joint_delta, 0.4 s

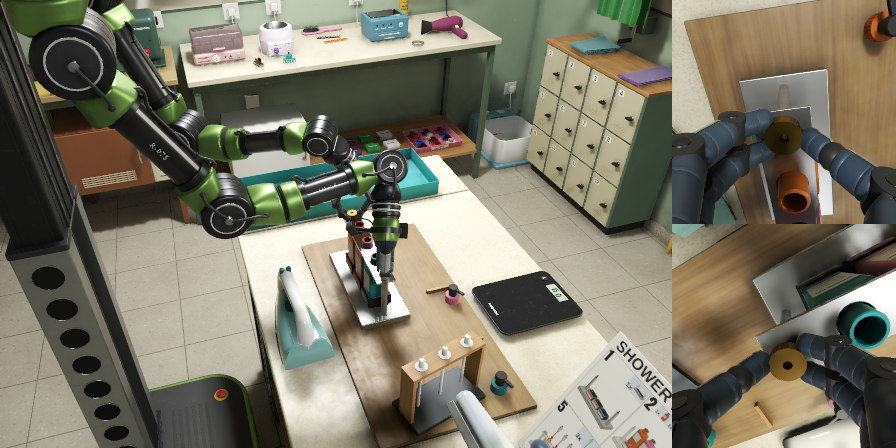R joints -2 23 75 -39 -111 -76, 582 -266 167, 0 0 -100, 36 93 0, 17, tips 0 -17 145, 12 17 146, -12 18 146. L joints -28 17 83 -11 -62 -163, 583 -26 167, 0 0 -100, 97 -23 0, 16, tips 0 19 144, 12 -16 146, -12 -12 146. Torso joints 833. Base. Camera 236 -1160 1006, 21 78 -59, 96 -28 -3

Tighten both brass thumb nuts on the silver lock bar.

R496486523489544428500t500499500i500501500m500501500 L488510485425476621500t500501500i500499500m500499500 B500500500
